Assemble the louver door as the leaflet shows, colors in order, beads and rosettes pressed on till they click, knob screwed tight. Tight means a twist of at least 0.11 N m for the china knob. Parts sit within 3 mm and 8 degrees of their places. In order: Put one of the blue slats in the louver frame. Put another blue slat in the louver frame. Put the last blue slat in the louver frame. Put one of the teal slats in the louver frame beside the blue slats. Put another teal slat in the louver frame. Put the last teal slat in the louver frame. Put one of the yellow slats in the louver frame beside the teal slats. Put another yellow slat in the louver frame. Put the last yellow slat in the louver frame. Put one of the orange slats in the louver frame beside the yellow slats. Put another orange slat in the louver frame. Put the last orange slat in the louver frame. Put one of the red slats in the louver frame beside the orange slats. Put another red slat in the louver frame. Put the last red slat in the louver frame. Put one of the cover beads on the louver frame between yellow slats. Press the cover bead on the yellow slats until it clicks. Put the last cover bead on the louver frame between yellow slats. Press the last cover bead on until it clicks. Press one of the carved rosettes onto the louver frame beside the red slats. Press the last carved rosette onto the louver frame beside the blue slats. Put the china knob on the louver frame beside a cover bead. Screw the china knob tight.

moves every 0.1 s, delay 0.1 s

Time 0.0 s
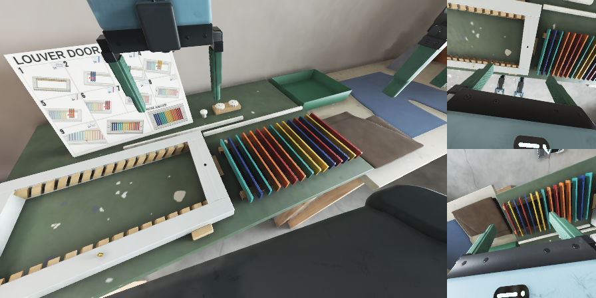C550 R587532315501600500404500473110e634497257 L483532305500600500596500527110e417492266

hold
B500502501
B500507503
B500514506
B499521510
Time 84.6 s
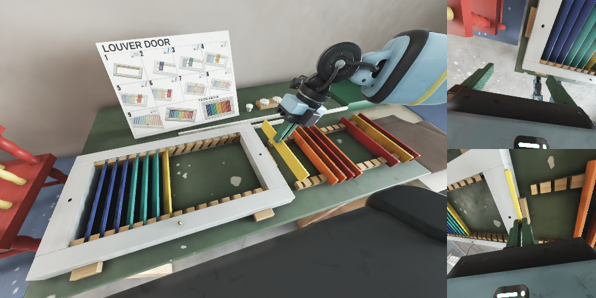C550 R534579323465592484589538524005e619524297 L401556259500600500596500527110e360526198

R433501485497500511500e465498526
R433501485497500511500e462499525
R433501485496500510500e461503524
R434501485496500510500e459505522
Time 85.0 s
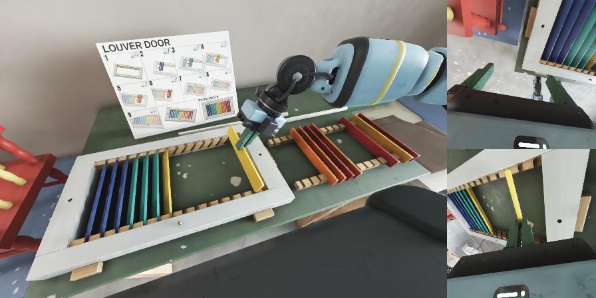C550 R505580317453586480583551522005e602524308 L401556259500600500596500527110e360526198

R437501486497500510500e457504519
R441502487498500509500
R455506489498500507500
R471511493
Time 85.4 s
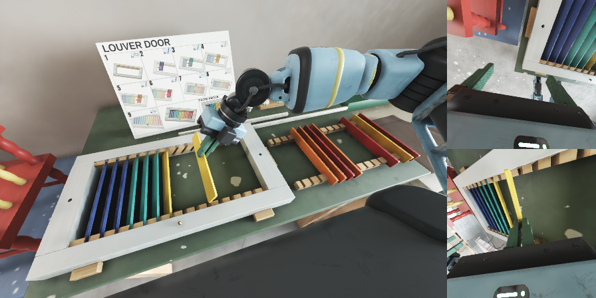C550 R479581310443578476576562520005e585526315 L401556259500600500596500527110e360526198

R486508497
R495503499500500501500
hold
hold
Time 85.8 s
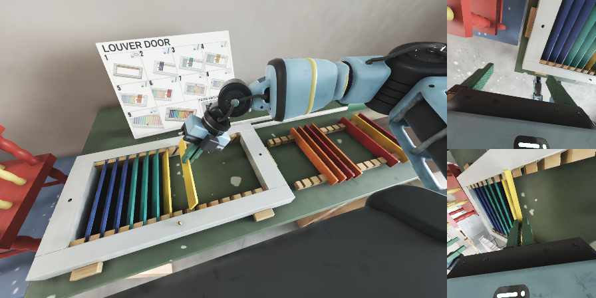C550 R474583309441577475575564519005e582528316 L401556259500600500596500527110e360526198

hold
R499501499
R498502499
R498504499
R497504499
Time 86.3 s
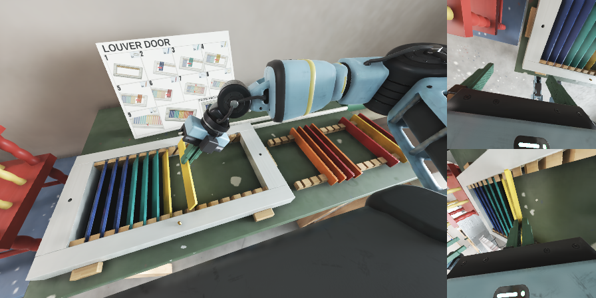C550 R473584309441577475574564519005e581528316 L401556259500600500596500527110e360526198

R496504499
R496504500501500500500
R497505501
R497505500501501501500
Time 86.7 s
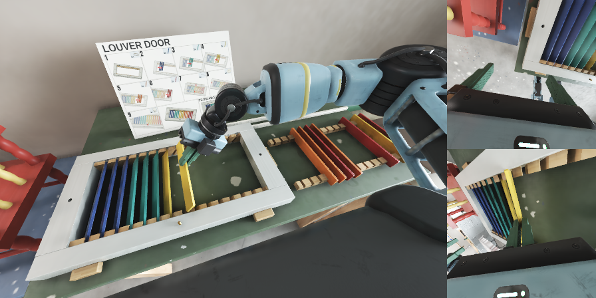C550 R472586309441577476574564520005e580528316 L401556259500600500596500527110e360526198

R497504499502502501500
R497503499502502501500
R497504498
R497505498501501500500
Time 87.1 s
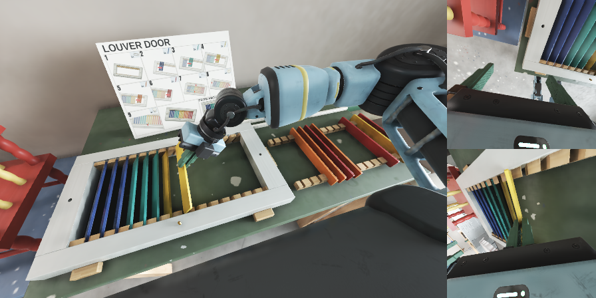C550 R470588308439576479574564519005e579528317 L401556259500600500596500527110e360526198

R497505499
R496504499501500500500
R496504499501500500500
R497504499
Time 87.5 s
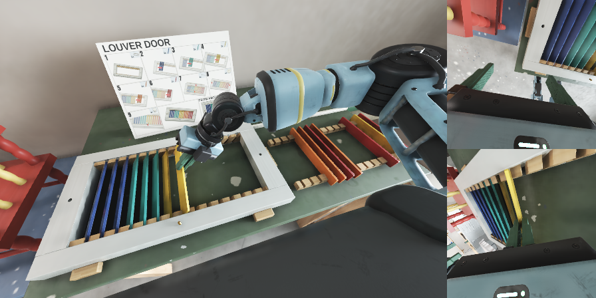C550 R469590308439577480574564519005e577528317 L401556259500600500596500527110e360526198

R497504500
R497505499
R497505499
R496505499
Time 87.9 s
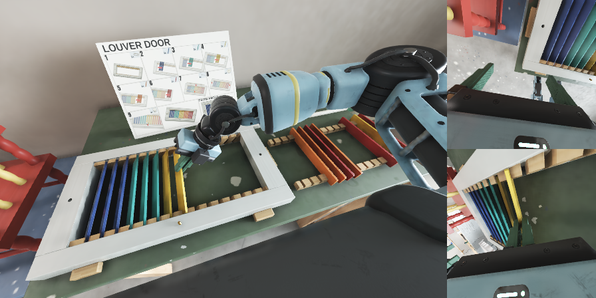C550 R467592307439577480574564519005e575529317 L401556259500600500596500527110e360526198

R496504499
R497504499
R497504499
R498503499
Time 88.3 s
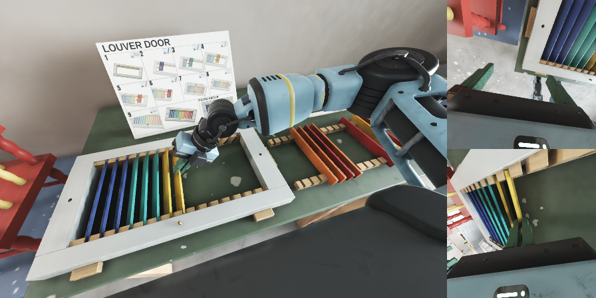C550 R466593307439577480574564519005e574530317 L401556259500600500596500527110e360526198

hold
hold
R499502500500500500511
hold
hold
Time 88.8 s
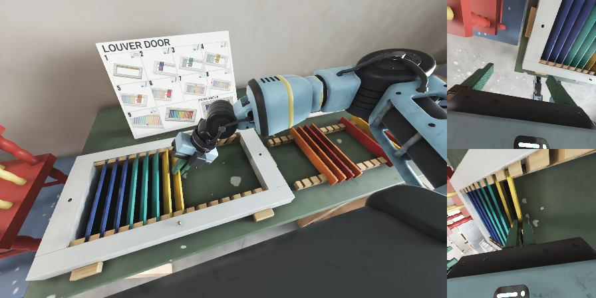C550 R465594307439576480574564519016e573531318 L401556259500600500596500527110e360526198

hold
R503496501
R510487503
R520480506501500499500
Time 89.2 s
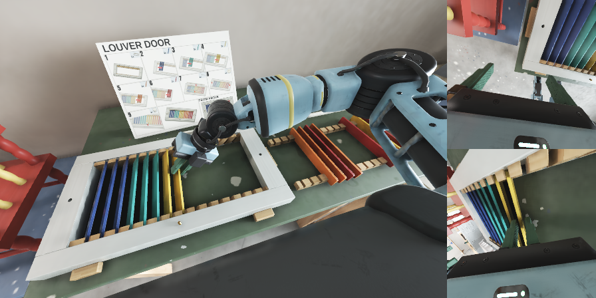C550 R467592307439577480574564519016e575530317 L401556259500600500596500527110e360526197

R536478510501500497500e534485492 Le500500500
R549481513501500496500e544487489
R558489515501500494500e549493484
R563497515502500493500e549497481
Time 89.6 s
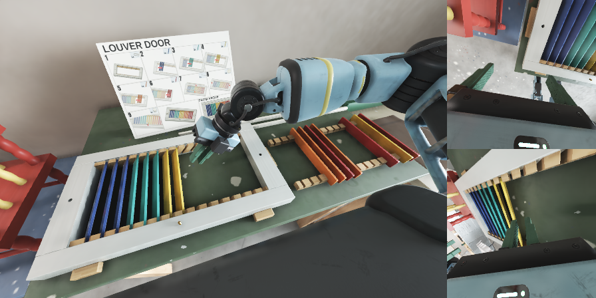C550 R487584313443580482578559520016e593525312 L401556259500600500596500527110e360526198

R564499515502500492500e546500479
R564499515502500492500e544500476
R564500516502500492500e539500475
R564500515501500492500
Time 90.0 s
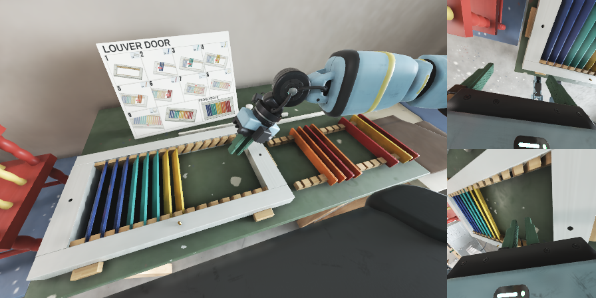C550 R515584319452587485584550522016e612525302 L401556259500600500596500527110e360526198

R565499515502499492500
R565499516502499491500
R564499516502500491500
R564499516502500492500e523504474
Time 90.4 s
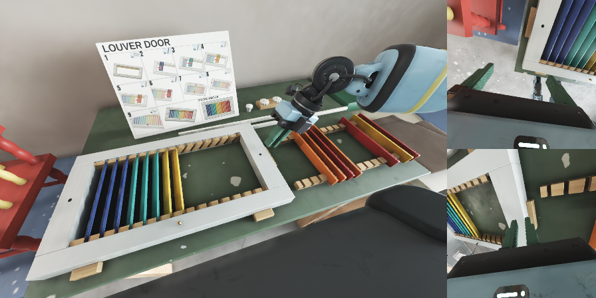C550 R539583325462591487588540524016e624527292 L401556259500600500596500527110e360526198

R565499516502500492500e520502475
R565499516502500492500
R565499516502500491500
R565499516502500491500
